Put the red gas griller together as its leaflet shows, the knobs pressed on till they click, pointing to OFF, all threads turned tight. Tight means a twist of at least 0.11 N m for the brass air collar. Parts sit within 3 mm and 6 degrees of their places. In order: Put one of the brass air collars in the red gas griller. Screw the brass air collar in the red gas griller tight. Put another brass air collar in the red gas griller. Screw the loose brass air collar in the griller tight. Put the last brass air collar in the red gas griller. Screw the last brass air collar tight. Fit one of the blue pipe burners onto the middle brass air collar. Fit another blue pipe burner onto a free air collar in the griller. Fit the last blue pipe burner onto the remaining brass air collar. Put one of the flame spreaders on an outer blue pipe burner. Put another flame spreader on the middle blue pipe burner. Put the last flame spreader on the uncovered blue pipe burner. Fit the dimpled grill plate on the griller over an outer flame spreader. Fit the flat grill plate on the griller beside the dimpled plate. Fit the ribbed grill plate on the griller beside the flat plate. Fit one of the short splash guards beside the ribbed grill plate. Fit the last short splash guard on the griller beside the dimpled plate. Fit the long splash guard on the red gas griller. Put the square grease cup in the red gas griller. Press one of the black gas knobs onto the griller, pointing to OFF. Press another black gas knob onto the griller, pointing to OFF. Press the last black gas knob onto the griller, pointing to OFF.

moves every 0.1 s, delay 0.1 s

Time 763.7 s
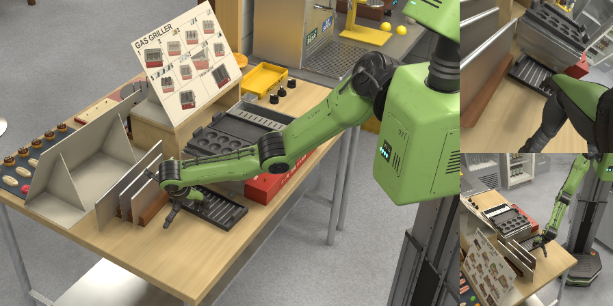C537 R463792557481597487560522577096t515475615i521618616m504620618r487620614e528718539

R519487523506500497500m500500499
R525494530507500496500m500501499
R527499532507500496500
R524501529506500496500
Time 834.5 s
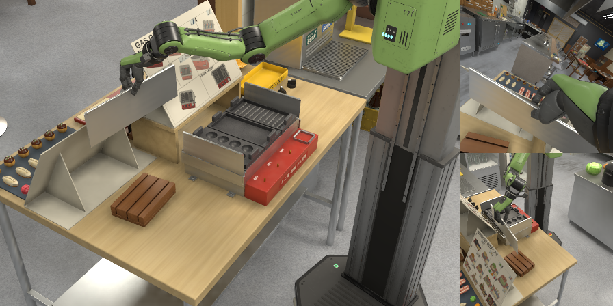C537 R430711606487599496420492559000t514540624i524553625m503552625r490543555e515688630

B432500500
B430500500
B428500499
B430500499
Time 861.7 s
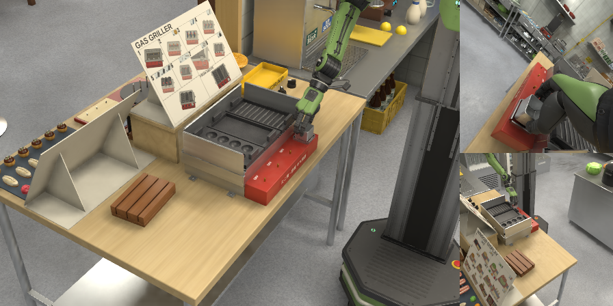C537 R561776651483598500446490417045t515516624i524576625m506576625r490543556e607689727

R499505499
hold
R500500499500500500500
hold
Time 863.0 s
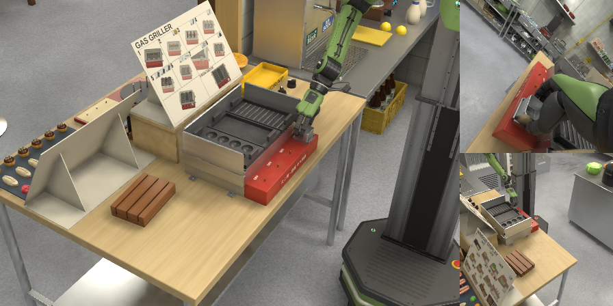C537 R561778651482598500445490417048t514514624i524577625m506577625r490543556e609691726

Rt500497500i500505500m500504500
R500500500500500500500t500496500i500505500m500505500r500498504
Rt500498500r500497506
Rr500498508
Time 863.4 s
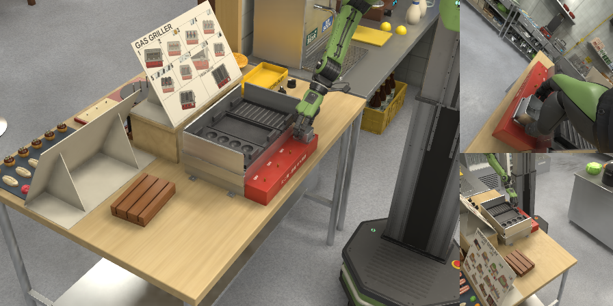C537 R561778651482598500445490417057t515510624i524582625m506582625r490542558e609691726

hold
R500498500t500504500i500498500m500497500r500500504
R500485500501500499500t501507500i500497500m500498500
R500471500502500497500t500503500i500498500m500498500
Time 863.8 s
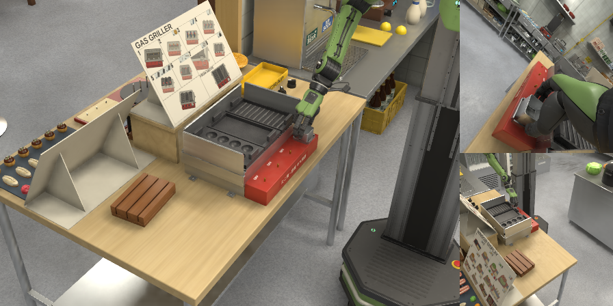C537 R561778651482598500445490417055t515512624i524582625m506582625r490540565e609691726

R500461501505502497500t500507500i500497500m500497500
R501459501508505497500t500499500i500499500m500499500
R502463502509508499500i500501500
R503471504509511501500i500501500
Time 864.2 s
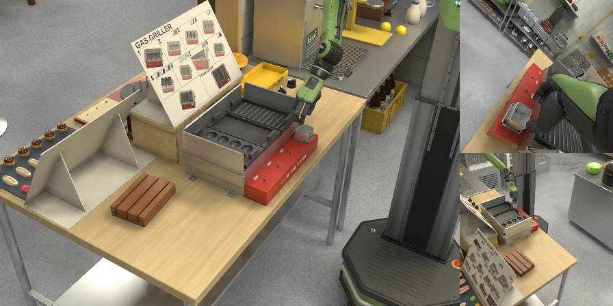C537 R561762652487599509441499419049t515516624i524579625m506579625r490540566e594676729

R504480507505515500500
R504487509501517498500
R503492510498518497500
R503494509497518498500
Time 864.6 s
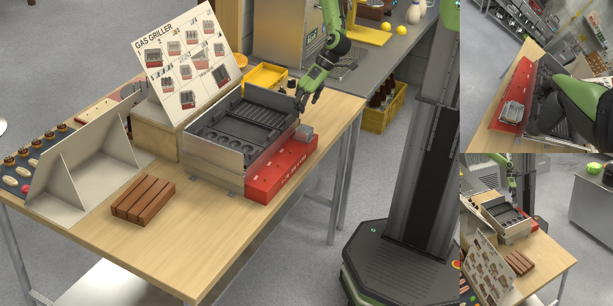C537 R563754654490598517427504432052t515513624i524580625m506580625r490540566e586667727

R503490509498518499500
R504486508499517500500
R502490505499510500500
hold
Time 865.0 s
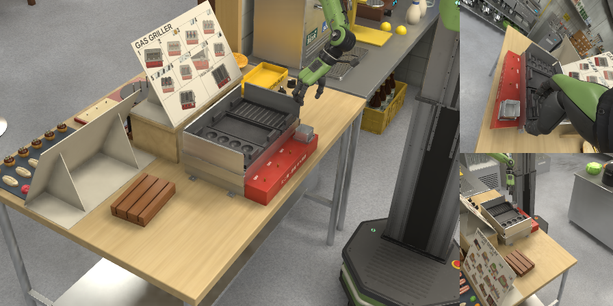C537 R564749658496599515411503454052t515513624i524580625m506580625r490540566e582662726

R500500501
R501500501
hold
B500500491
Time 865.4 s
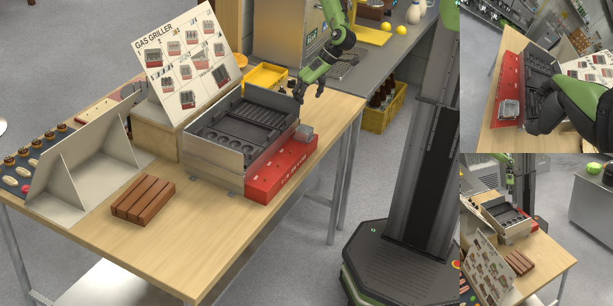C537 R564749659497599515411504455052t515513624i524580625m506580625r490540566e580660725

B500500476
R500500501 B500500458
B500500444
R500500502500501500500 B500500434
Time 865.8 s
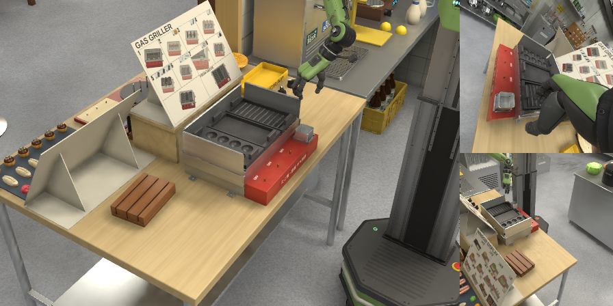C537 R565749668498599515407504463052t515513624i524580625m506580625r490540566e584659731

B500500430
B500500432
B500500438
B500500450
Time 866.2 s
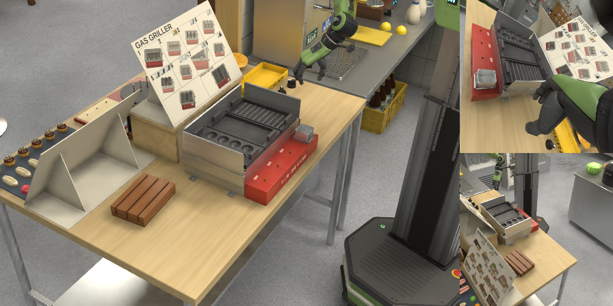C537 R569749692501599515402504483052t515513624i524580625m506580625r490540566e600659749

B500500464
B500500482
hold
R500500498501499500500
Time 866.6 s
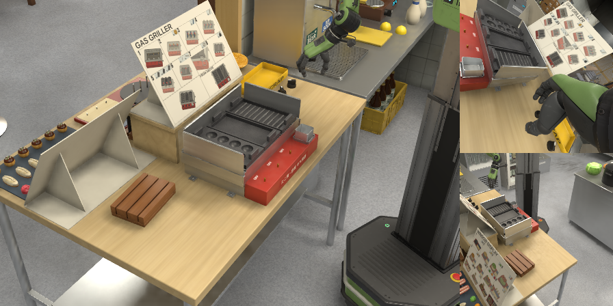C537 R573749702502599515400504492052t515513624i524580625m506580625r490540566e611659758

hold
R500499499500500500500
R500499500
R500500500
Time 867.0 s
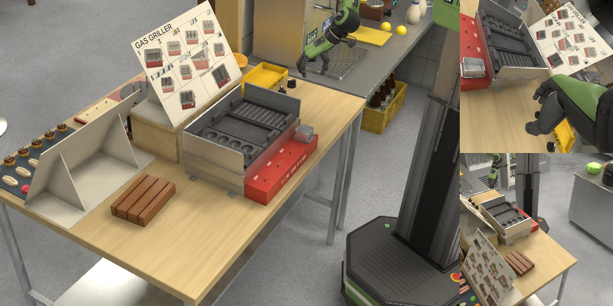C537 R573749702502599515400503491052t515513624i524580625m506580625r490540566e612660758

hold
hold
R494505507499507502500
R488511514499514503500
R485513517498517504500
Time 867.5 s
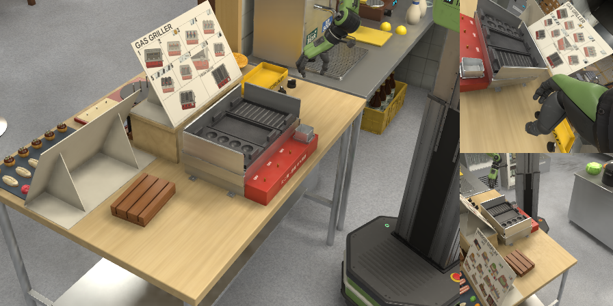C537 R572750703502599515400503494052t515513624i524580625m506580625r490540566e613661758

R484511517498518504500
R483509517499518504500
R483509517500517504500
R483508517500517504500
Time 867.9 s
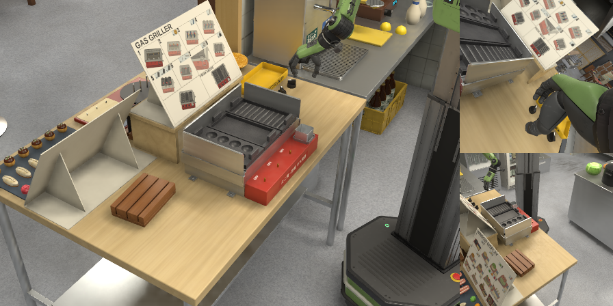C537 R565755710500599512402497520052t515513624i524580625m506580625r490540566e620671757

R484507517499517505500
R484507518499517505500
R483507518500518504500
R483507517500518504500
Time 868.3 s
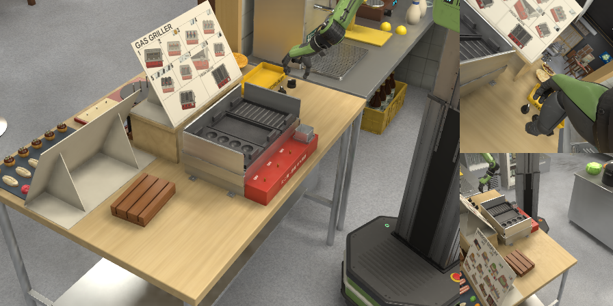C537 R559759717497599512410492544052t515513624i524580625m506580625r490540566e623679754

R484508517500517504500
R484509518500517504500
R484511518499517504500
R484514518499518503500
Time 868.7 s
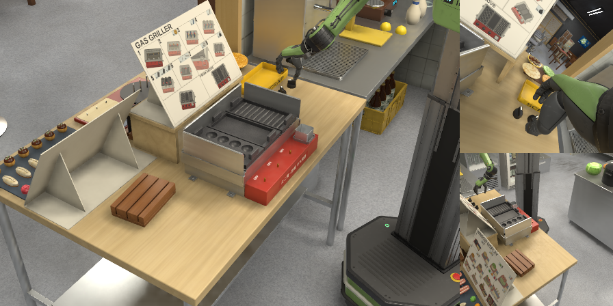C537 R552763725494599512425488565052t515513624i524580625m506580625r490540566e623687749

R484518518498518503500
R484525518497516502500
R486531516496514500500
R490534512496510499500
